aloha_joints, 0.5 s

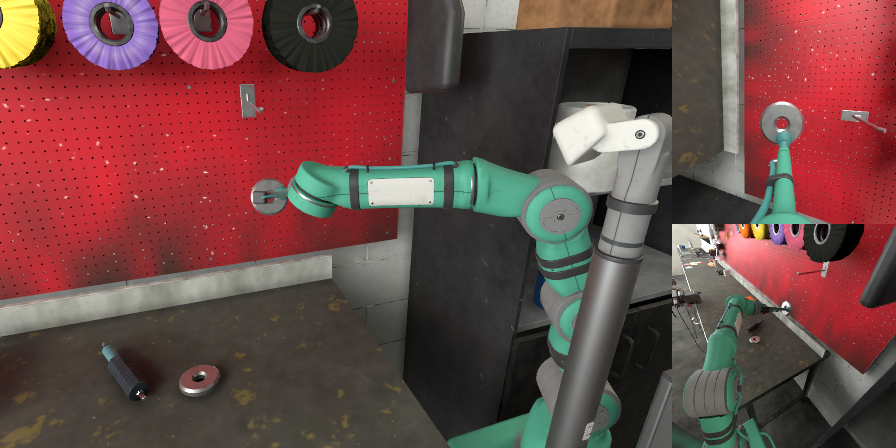R joints -63 10 3 81 -92 74 142, 574 448 385, 95 1 -31, 30 21 93, 0. Torso joints 440. Camera -399 651 703, 88 -31 -38, -33 -94 0
[-1.101, 0.169, 0.054, 1.416, -1.607, 1.293, 2.485, 0.00, 0.440]

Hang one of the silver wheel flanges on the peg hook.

[-1.102, 0.194, 0.003, 1.440, -1.608, 1.296, 2.485, 0.00, 0.496]
